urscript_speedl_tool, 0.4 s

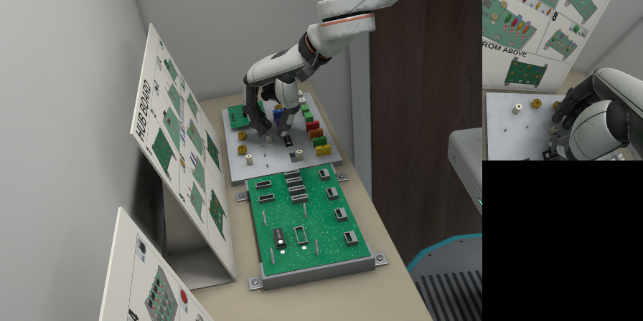R -22 520 857, -11 99 8, -82 -13 56, 19, tips 21 46 177, 34 86 178, 9 87 178, -14 57 93, -31 55 84. Camera 561, -10 57 82, 99 17 0

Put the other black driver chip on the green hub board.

speedl(in_tool([0.002, 0.014, 0.037, -0.01, 0.02, 0.00]), a=5)
rq_move(219)
set_thumb([0.000, 0.000, 0.000])
set_index([0.000, 0.000, 0.000])
set_middle([0.000, 0.000, 0.000])
set_ring([0.000, 0.000, 0.000])
set_little([0.000, 0.000, 0.000])
